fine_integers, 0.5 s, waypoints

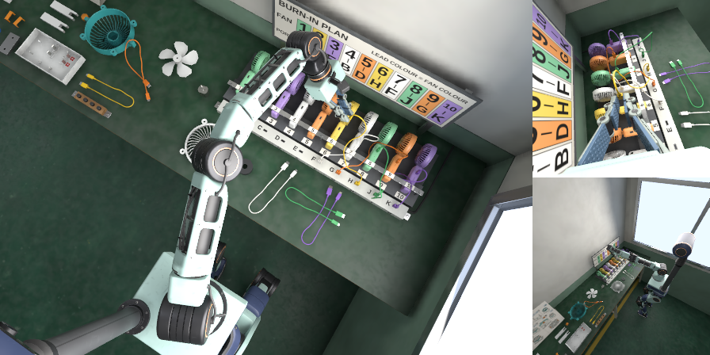R 713 -64 207, 1 -58 -81, -100 -1 0, 11. Base. Camera 254 -89 1232, 16 12 -98, 52 -85 -1
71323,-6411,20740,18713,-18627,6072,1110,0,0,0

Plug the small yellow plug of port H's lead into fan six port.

71411,-4904,12696,18687,-18638,6119,0,-5,-7,0
